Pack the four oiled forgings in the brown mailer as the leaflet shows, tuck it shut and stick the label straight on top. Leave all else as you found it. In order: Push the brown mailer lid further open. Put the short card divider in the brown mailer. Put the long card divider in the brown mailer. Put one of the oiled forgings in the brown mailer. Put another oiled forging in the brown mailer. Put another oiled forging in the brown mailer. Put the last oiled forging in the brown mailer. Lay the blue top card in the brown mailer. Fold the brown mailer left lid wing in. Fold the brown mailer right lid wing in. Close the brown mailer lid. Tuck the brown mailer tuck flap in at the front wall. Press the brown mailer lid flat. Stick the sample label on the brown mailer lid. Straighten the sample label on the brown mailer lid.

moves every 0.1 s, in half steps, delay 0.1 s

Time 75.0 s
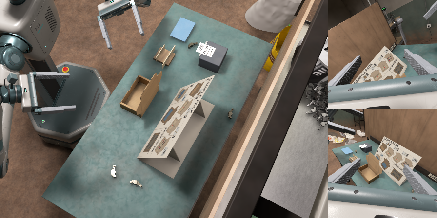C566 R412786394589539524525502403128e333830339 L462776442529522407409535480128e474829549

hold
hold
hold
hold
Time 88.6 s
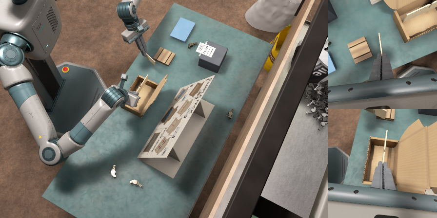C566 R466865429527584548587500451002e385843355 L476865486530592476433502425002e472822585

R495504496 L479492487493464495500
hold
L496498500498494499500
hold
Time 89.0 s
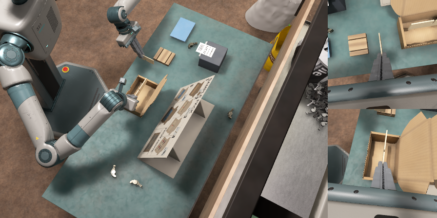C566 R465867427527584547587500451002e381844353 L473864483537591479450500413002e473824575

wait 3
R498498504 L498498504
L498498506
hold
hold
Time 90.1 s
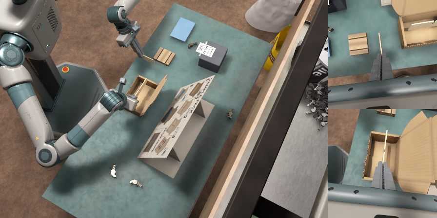C566 R465868427527584547587500451002e381844353 L473864484537591479451500413002e473824576

R499554502 L497498436500498500500e513466438
R497554501 L494496404e513466406
R498552499 L493496388e508478388
R497534501 L485498381e501490379
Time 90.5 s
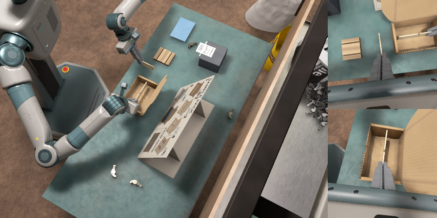C566 R465878427526584548588500452002e379848354 L472864472537591480452500412002e475819566

L479498380498498499500
L469498383
L465502388
L468522411
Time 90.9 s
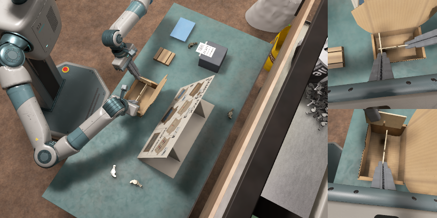C566 R465881427526584548588500452002e377850354 L469864450537591480453500412002e474818544

L476538438
L487534469
L494518489
hold
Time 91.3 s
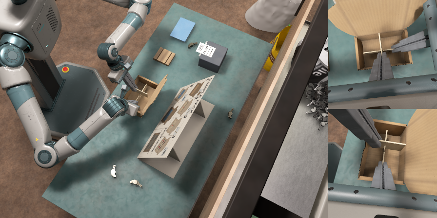C566 R465881427526584548588500452002e377850354 L465870439537591480453500412002e471821531

hold
hold
L499502502
L501508503
L501520503
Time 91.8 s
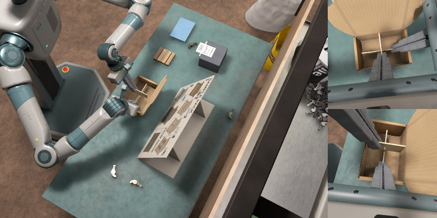C566 R465881427526584548588500452002e377850354 L465871439537591480452500412002e471821531

L498532504
L498548504
L498556504
L499542502
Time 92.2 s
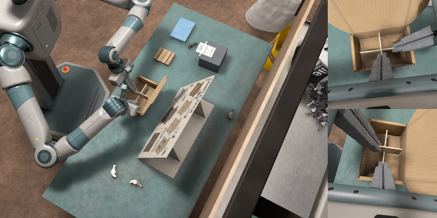C566 R465881427526584548588500452002e377850354 L465877439537591480453500412002e471825531

hold
L499504502
hold
hold
R499498502500500500514 L498498504500500500514
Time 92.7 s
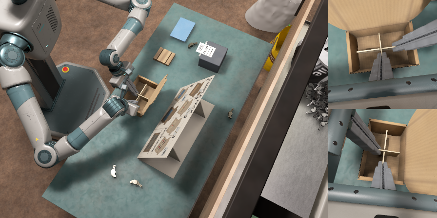C566 R465881427526584548588500452002e377850354 L465882439537591480452500412002e470828532

hold
hold
hold
R497480501 L497480501
R496448498 L497446503
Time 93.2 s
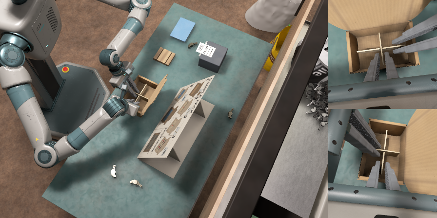C566 R465881427526584548588500452016e377850354 L465882439537591480452500412016e470828532

R496416490496506500500 L501416513500504500500
R490404476490520504500 L509402534500510500500
R486410462482538508500 L528408564502518501500
R484428446474554511500 L546426591502528501500
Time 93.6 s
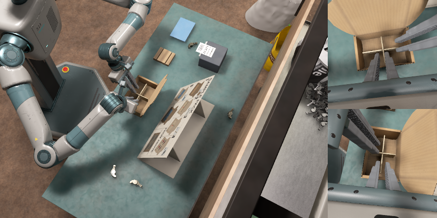C566 R464870425528585545585499448016e380844353 L466870441537591479450500413016e472821534

R481446431471566512500 L559448612501534503500
R479458422473574513500 L566466621501538503500
R475466414478578510526 L567476624501538503524
R473474409486580507500e483448478 L567480626500538500500
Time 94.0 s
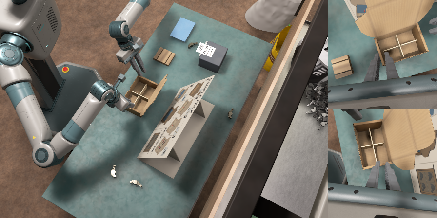C566 R461859414534592519561494421016e382834350 L475859459531591473435500424016e476815557

R471482403493580506500e468454473 L567480626500538500500
R471488399501582503500e455464473 L567478626498538499500
R471494399506582500500e443462470 L563476618498536499500
R472498397507580499500e444470474 L555478606499532497500
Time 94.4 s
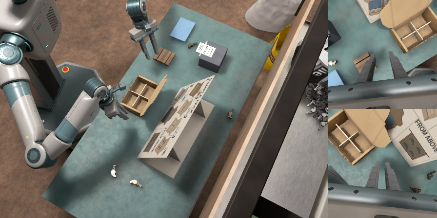C566 R456856397534594497516491402018e377826346 L488856481524591466419500442040e472815586

R472498397510580498500e441476475 L541482578499524497500
R470498396510580496500e445488481 L523488544
R472502397511580494500
R471506399510580496500
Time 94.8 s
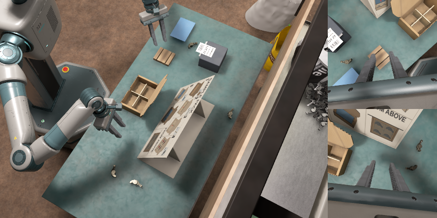C566 R451856378531594486466497406042e366821341 L496853496519590462410500455040e467814602

R472516401510580498500
R474524407509582499500
R475536414507582503500
R478550419504580506500
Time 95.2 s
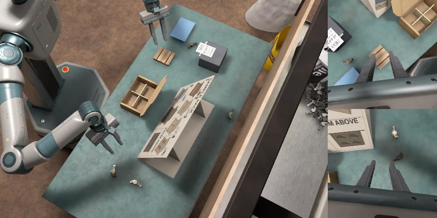C566 R447858360524595479425504434042e358821339 L496853496519591462410500456040e467814602

R479554426503576508500
R481554436502568510500e517512505
R484540454501552507500e514504504
R490520476
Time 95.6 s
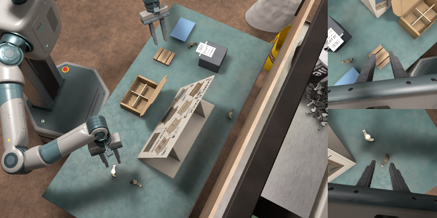C566 R443868346508596475403502475042e359824340 L496853496519591462410500455040e467814602

hold
R497498501498502499500
hold
hold
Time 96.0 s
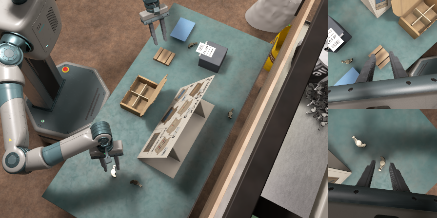C566 R442871343503597474401500488042e359824340 L496853496519591462410500456040e467814602

R499498502500500500500
R498508499500498500500
R497528497500494500500
R495544496500492500500
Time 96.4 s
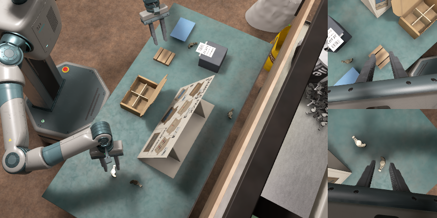C566 R442872343504597474401500487042e359824340 L496853496519591462410500455040e467814602

R496550498
R497548501
R499546502
R499536502
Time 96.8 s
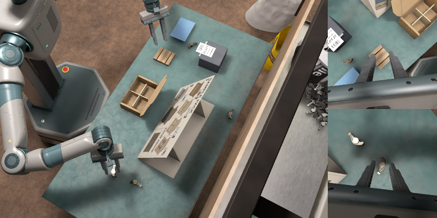C566 R442881342504597474401500484042e357826340 L496853496519591462410500455040e467814602

R497520501
hold
hold
hold
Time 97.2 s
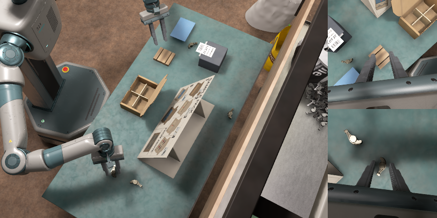C566 R441885342504597474401500484042e356828340 L496853496519591462410500455040e467814602

R499498502500500500471
hold
hold
hold
